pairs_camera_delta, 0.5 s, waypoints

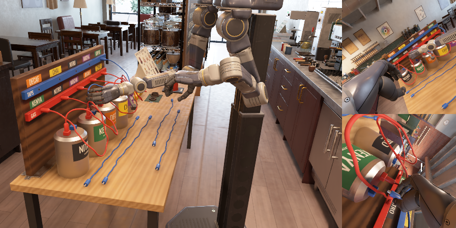R -376 -67 1359, -97 9 21, -16 36 -92, 11, tips 16 34 124, 22 61 126, 4 59 126, -12 54 122, -28 55 109. L 17 -71 1076, -44 70 56, 80 59 -10, 27, tips 15 -26 124, 21 -67 125, 4 -68 125, -13 -68 121, -27 -70 109. Base. Camera 734, 4 -93 -37

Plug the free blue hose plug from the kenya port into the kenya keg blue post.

R: position x=+8 y=+14 z=+25 rotation rx=+1.7 ry=-2.7 rz=+5.9 grip=-11 thumb thumb_x=+2 thumb_y=+29 thumb_z=-12 index index_x=-2 index_y=-17 index_z=-7 middle middle_x=+1 middle_y=-8 middle_z=-4 ring ring_x=+0 ring_y=-1 ring_z=+0 | L: position x=+0 y=+0 z=+0 rotation rx=-0.1 ry=+0.0 rz=+0.0 grip=+1 thumb thumb_x=+0 thumb_y=+0 thumb_z=+0 middle middle_x=+0 middle_y=+0 middle_z=+0 ring ring_x=+0 ring_y=+0 ring_z=+0 little little_x=+0 little_y=+0 little_z=+0 | base forward=+0 left=+0 turn_left=+0.0
